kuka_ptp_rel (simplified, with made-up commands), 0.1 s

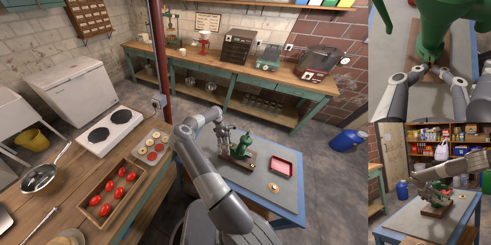R joints -47 86 -67 79 21 80 156, 636 -36 932, -20 -54 -82, -97 25 7, 4, tips 0 -13 176, 30 125 157, 0 14 178, -30 123 159. Torso joints 901. Base. Camera 18 174 1770, 66 14 -74, 21 -98 0

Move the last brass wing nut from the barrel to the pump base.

PTP_REL {A1 -0.54, A2 -0.22, A3 0.13, A4 0.89, A5 0.42, A6 -1.33, A7 -0.61}
GRIP(0.5)
SET_thumb({thumb_x 0.0, thumb_y -1.0, thumb_z 0.1})
SET_middle({middle_x 0.0, middle_y -1.9, middle_z 0.0})
